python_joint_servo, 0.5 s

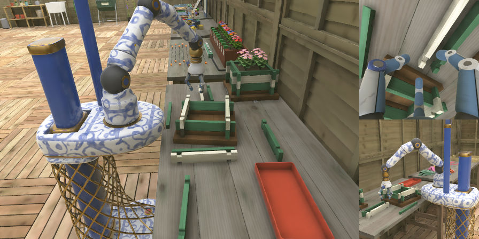R joints -60 41 -15 93 14 47 42, 391 385 117, 1 1 -100, 100 -5 1, 63, tips 0 -28 147, 39 23 147, -39 22 146. Torso joints 588. Base. Camera 321 -915 661, -2 87 -49, 100 0 -5
arm.servo_j([-1.047, 0.712, -0.264, 1.628, 0.237, 0.822, 0.733])
arm.gripper.move(0.063)
arm.move_thumb(0.000, -0.028, 0.147)
arm.move_index(0.039, 0.023, 0.147)
arm.move_middle(-0.039, 0.022, 0.146)
torso.move(0.588)
base.move(0.000, 0.000, 0.000)

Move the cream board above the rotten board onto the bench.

arm.servo_j([-1.009, 0.396, -0.322, 2.058, 0.183, 0.715, 0.679])
arm.move_thumb(0.000, -0.029, 0.147)
arm.move_index(0.038, 0.022, 0.147)
arm.move_middle(-0.038, 0.023, 0.147)
